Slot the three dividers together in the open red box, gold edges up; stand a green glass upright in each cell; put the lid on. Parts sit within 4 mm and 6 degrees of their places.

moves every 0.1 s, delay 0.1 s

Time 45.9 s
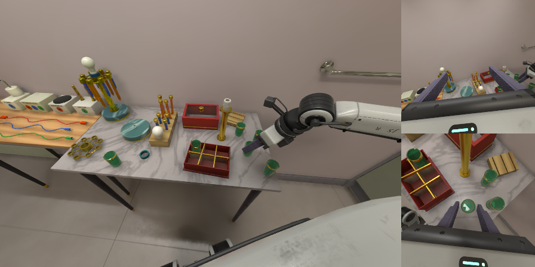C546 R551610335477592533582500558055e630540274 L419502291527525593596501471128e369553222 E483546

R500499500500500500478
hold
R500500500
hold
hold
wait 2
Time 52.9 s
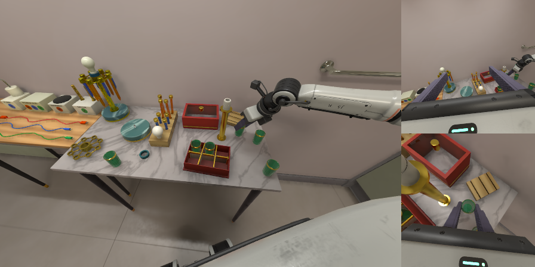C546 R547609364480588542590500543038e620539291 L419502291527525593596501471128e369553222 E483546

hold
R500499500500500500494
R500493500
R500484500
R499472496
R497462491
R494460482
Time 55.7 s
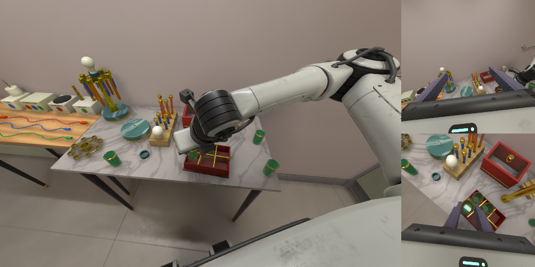C546 R493596322479588542590500544038e578531317 L419502291527525593596501471128e369553222 E483546

R501522501
R500525500
R500521500
R500514500500500500517
hold
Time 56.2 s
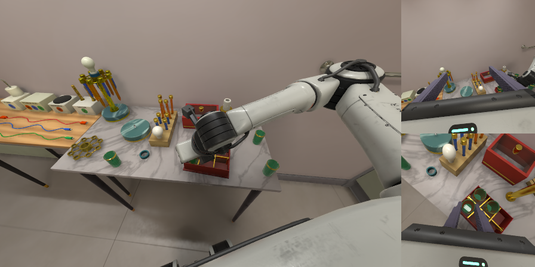C546 R493607322479588542590500544038e578537318 L419502291527525593596501471128e369553222 E483546

R500502499
hold
hold
hold
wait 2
R500493500
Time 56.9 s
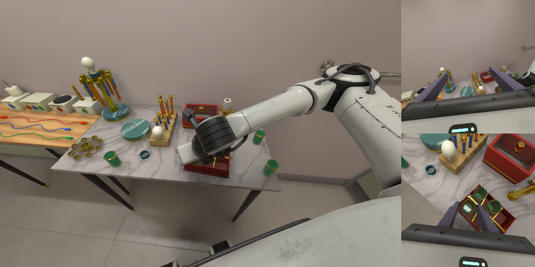C546 R493608322479588542590500544055e578538318 L419502291527525593596501471128e369553222 E483546

R501484500
R504473502
R509468504e513479495
R521475509
R533486514499500499500
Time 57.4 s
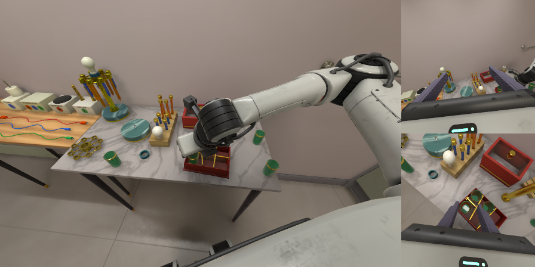C546 R496596323479588542590500544055e585530316 L419502291527525593596501471128e369553222 E483546

R544495518
R548498520499500499500
R549500520498500499500
R549500520
R550501520499500499500
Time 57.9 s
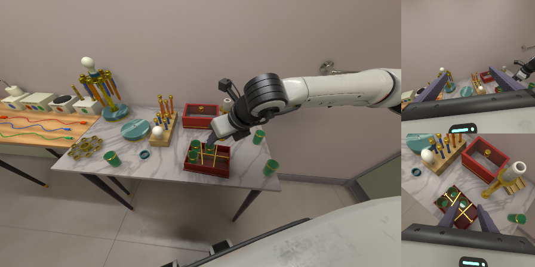C546 R521594333480590539590500544055e612533300 L419502291528525593596501471128e369553222 E483546

R550501520499500499500
R550500520499500499500
R550500521499500499500
R550500521499500499500
R548502520499500499500
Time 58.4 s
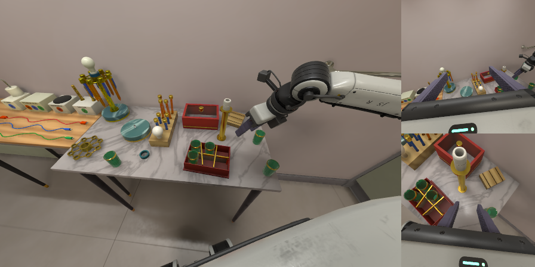C546 R546594343481591538590501544055e626537283 L419502291528525593596501471128e369553222 E483546

R541507517499500499500
R533513513
R520516508
R508515503
R502509501
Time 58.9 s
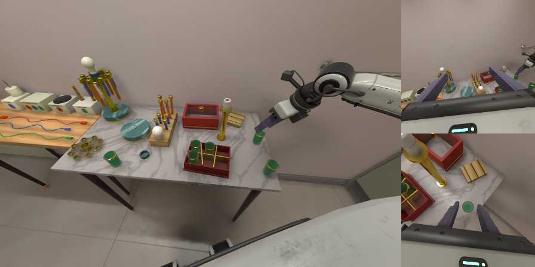C546 R566600351481591536589501545055e631539273 L419502291527525593596501471128e369553222 E483546

hold
hold
hold
R499504499
R498509499500500499500
R498514500
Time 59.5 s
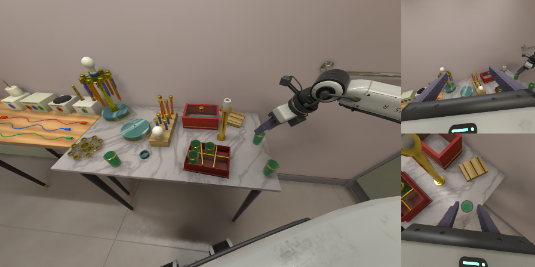C546 R566603351482591536590500544055e631539273 L419502291527525593596501471128e369553222 E483546

R498516500
R499515500
R500511499
R500505500
R500502500
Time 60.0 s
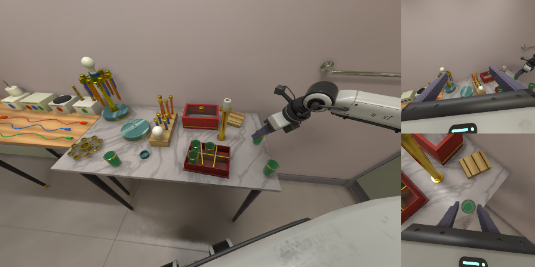C546 R565610351483592536590499544055e630539274 L419502291527525593596501471128e369553222 E483546

hold
R500500500500500500478
hold
hold
hold
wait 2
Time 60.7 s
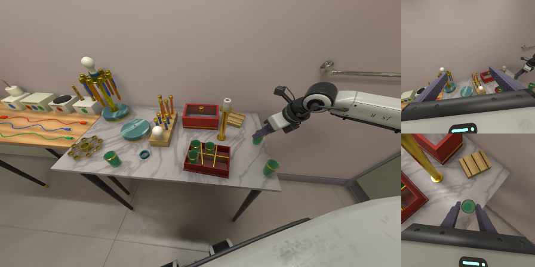C546 R565610351483591536590499544039e630539274 L419502291527525593596501471128e369553222 E483546

R500499500
R500493500500500500493
R499485499500500500504
R493476496500499500500
R485469493500497500500
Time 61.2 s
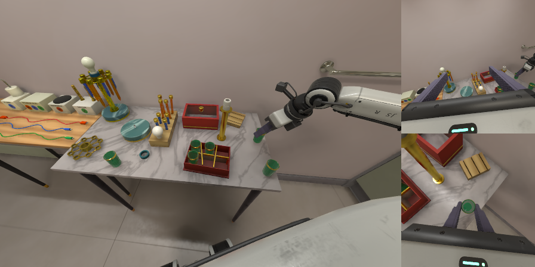C546 R564604350482591536589500545039e630539274 L419502291527525593596501471128e369553222 E483546

R474471488500495500500
R464479483499494500500e492493516 Le500500501
R458487480500493500500e489492520
R456493478500493500500e488494522
R455499476499493500500e483494526
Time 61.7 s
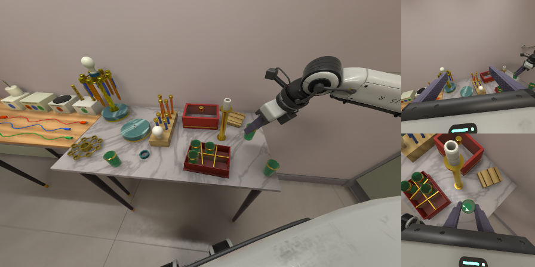C546 R547593342479591535584499554039e627536280 L419502291527525593596501471128e369553222 E483546

R455501477499492501500e481492526
R457502479500492501500e481494525
R462503481500493501500
R473505486500495500500
R484506492
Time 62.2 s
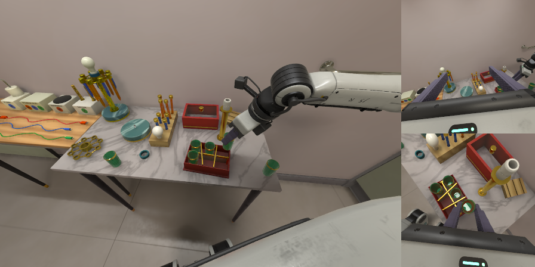C546 R524595330475592531576499565039e615533296 L419502291527525593596501471128e369553222 E483546

R493504497500499501500
hold
hold
hold
R501506500
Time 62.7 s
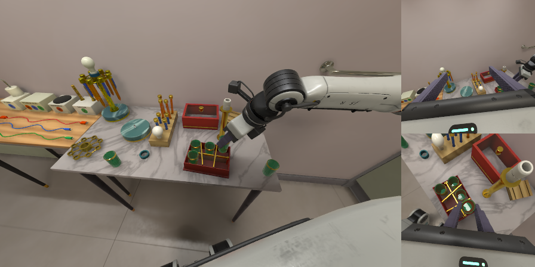C546 R522596330474591531576500565039e614533297 L419502291527525593596501471128e369553222 E483546

R501513500
R501521500
R501524499
R501520499
R500513500500500500516
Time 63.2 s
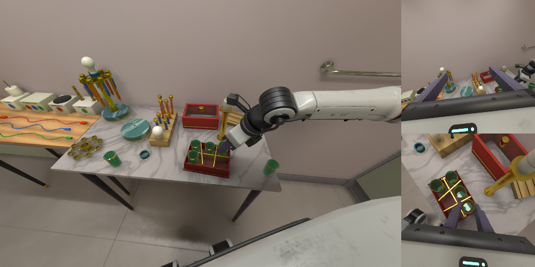C546 R523605329474592530576500565039e614537297 L419502291527525593596501471128e369553222 E483546

R500507500
hold
hold
hold
hold
R500493500
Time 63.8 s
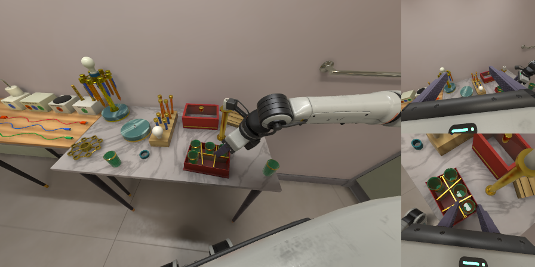C546 R522608329474592530576500565055e614538298 L419502291527525593596501471128e369553222 E483546

R500485500
R498479499500497500500
R494478496500493500460
R490485493500488500460e498491501
R486493490500484500460
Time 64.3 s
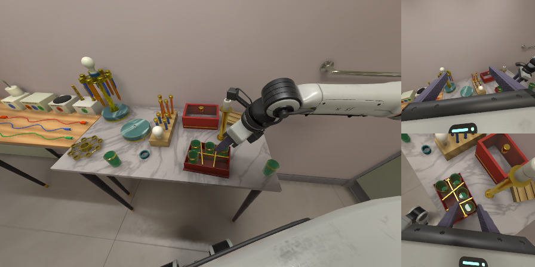C546 R520598328471592528568500573055e614534297 L419502291527525593596501471128e369553222 E483546

R485498488501482501500
R484501487500481501460
R485503488500481501479
R485504488500481501500
R485508488500481500500
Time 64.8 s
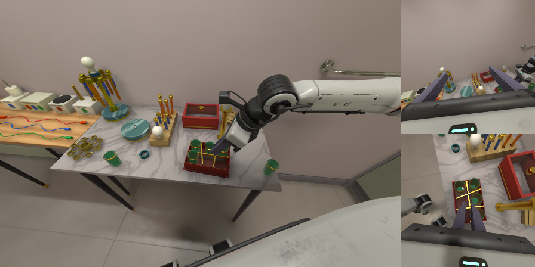C546 R513599322462591518542500591015e613534299 L419502291527525593596501471128e369553222 E483546

R486512489500482500500
R490520492500488501500
R495526496500494501500
R497526498
R498521500e496504503
